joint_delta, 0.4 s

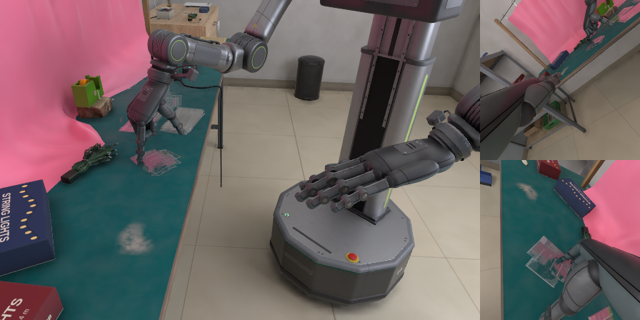R joints 35 5 75 4 -86 8, 724 -207 782, -25 -1 -97, 97 2 -25, 83, tips 18 -13 147, 18 124 148, 8 52 88, -12 48 78, -26 47 71. L joints 15 29 101 50 -68 -32, 649 336 844, 23 -4 -97, -74 64 -20, 35, tips 66 -123 88, 32 -170 115, 6 -182 121, -21 -172 116, -47 -146 101. Torso joints 764. Camera 1132 518 1232, -59 -61 -52, -73 68 3

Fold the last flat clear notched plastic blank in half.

R506504523503471503501t500500500i500500500m500500500r500500499l500500500 L500500500500500500499t500500500i500500500m500500500r500501501
